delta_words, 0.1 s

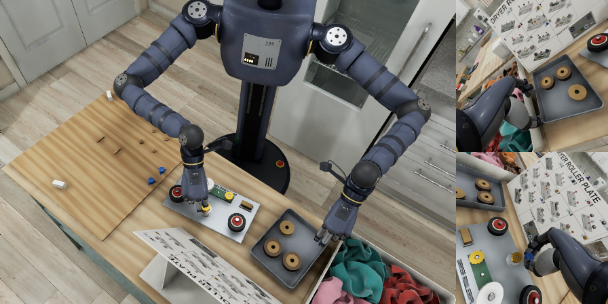R -38 968 493, 0 100 0, 14 0 -99, 13, tips 16 32 124, 24 58 125, 6 60 126, -10 42 56, -22 42 51. L 334 956 397, 0 100 0, 54 0 84, 52, tips 15 -13 125, 24 -80 125, 6 -80 125, -10 -40 66, -21 -39 59. Base. Camera 1075, 4 82 58, 100 -5 0

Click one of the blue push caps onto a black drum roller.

R right 50 near 18 tipaway 0 close 12t501517495i498493497m500490496r500502499l501499500 L right 0 close 1t500500500m500500500r500499500l500499499 B500500500
